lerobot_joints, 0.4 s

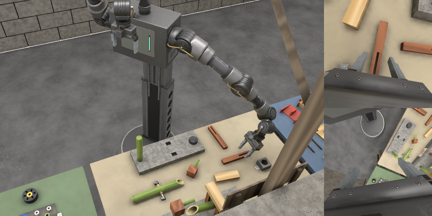R joints 152 -1 -97 105 -57 57 -150, 315 43 654, 0 0 -100, 0 100 0, 110. L joints -6 67 -95 28 53 47 -93, 156 725 54, 37 -33 -87, -66 -75 0, 60. Torso joints 930. Base. Camera 1353 769 1551, -62 -31 -72, -47 88 3
{"right_j1.pos": 152.3, "right_j2.pos": -1.4, "right_j3.pos": -96.9, "right_j4.pos": 104.5, "right_j5.pos": -57.1, "right_j6.pos": 56.9, "right_j7.pos": -150.0, "right_grip.pos": 100, "left_j1.pos": -6.4, "left_j2.pos": 67.0, "left_j3.pos": -94.9, "left_j4.pos": 27.9, "left_j5.pos": 53.2, "left_j6.pos": 47.3, "left_j7.pos": -93.3, "left_grip.pos": 55, "t1.pos": 930.0, "forward.pos": 0.0, "left.pos": 0.0, "turn_left.pos": 0.0}

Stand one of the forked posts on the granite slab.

{"right_j1.pos": 152.3, "right_j2.pos": -1.4, "right_j3.pos": -97.0, "right_j4.pos": 104.4, "right_j5.pos": -57.1, "right_j6.pos": 56.9, "right_j7.pos": -150.1, "right_grip.pos": 100, "left_j1.pos": -4.7, "left_j2.pos": 64.1, "left_j3.pos": -94.3, "left_j4.pos": 25.3, "left_j5.pos": 50.2, "left_j6.pos": 48.4, "left_j7.pos": -94.7, "left_grip.pos": 55, "t1.pos": 929.9, "forward.pos": 0.0, "left.pos": 0.0, "turn_left.pos": 0.0}
